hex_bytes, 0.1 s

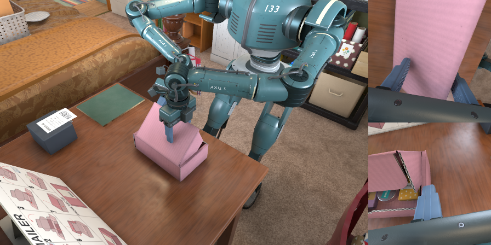R -99 640 736, -48 59 -65, -81 -2 58, 0. L -15 604 604, 1 100 1, 68 -1 73, 66. Base. Camera 724, 0 68 73, 100 0 0

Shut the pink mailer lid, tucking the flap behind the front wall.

800800800800800800FFC7FF8228318AB7FF810672800800800
